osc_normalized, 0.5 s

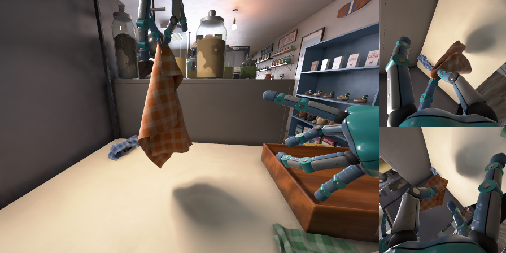R 417 -116 206, 60 64 -47, -79 56 -26, 29, tips 0 -21 123, 93 0 111, 0 21 123, -96 0 109. L 501 110 395, 53 1 -85, -27 -95 -17, 0, tips 0 -4 121, 76 0 122, 0 -12 126, -75 0 122. Base. Head 9 17. Camera 168 14 316, 94 14 -30, 15 -99 0

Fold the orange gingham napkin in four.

[0.012, 0.119, 0.020, 0.273, -0.016, -0.015, 0.52, 0.000, 0.000, 0.000, 0.000, 0.000, 0.000, 0.000, 0.000, 0.000, 0.000, 0.000, 0.000, 0.010, 0.016, 0.004, 0.275, -0.027, -0.420, 1.00, 0.000, 0.000, 0.000, 0.000, 0.000, 0.000, 0.000, 0.000, 0.000, 0.000, 0.000, 0.000, 0.000, 0.000, 0.000, 0.000, 0.000]
